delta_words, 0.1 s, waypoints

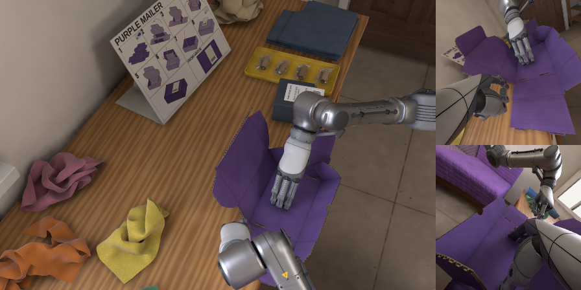R 194 1036 705, -3 100 -3, -44 -4 -90, 104, tips 9 -12 132, 25 113 135, 7 113 135, -11 113 132. L 44 1017 504, -1 100 6, 7 6 -100, 0, tips 27 -85 102, 31 -118 129, 5 -43 71, -11 -41 63. Base. Camera 1832, -1 77 64, 100 1 0

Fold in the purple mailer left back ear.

R down 16 away 1 cw 1 tipright 1 close 11t501506502m499502501r500500500 L right 25 up 10 away 5 cw 1t500500501i506496498m501500500r500500500 B499500500
